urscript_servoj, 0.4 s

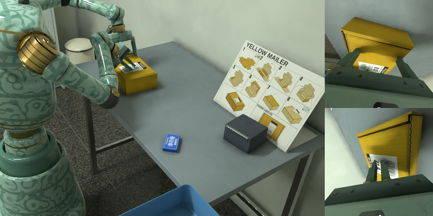R joints 54 5 -62 109 49 -129 18, 520 19 97, 68 3 -73, -73 -3 -68, 11. L joints 97 43 -95 97 117 -74 -15, 536 138 92, 5 -37 -93, 100 6 3, 105. Torso joints 254. Base. Camera -45 -1344 864, 39 73 -56, 89 -46 3
servoj([0.9375, 0.0810, -1.0887, 1.8940, 0.8513, -2.2502, 0.3128]) # right
rq_move(228) # right
servoj([1.6848, 0.7440, -1.6640, 1.6959, 2.0443, -1.2889, -0.2616]) # left
rq_move(11) # left
set_torso([0.254])
set_base([0.000, 0.000, 0.0000])

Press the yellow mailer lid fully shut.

servoj([0.9794, 0.0176, -1.0785, 1.8317, 0.8874, -2.2850, 0.3287]) # right
rq_move(227) # right
servoj([1.6765, 0.7412, -1.6676, 1.6919, 2.0309, -1.2804, -0.2610]) # left
set_base([0.000, 0.000, 0.0001])
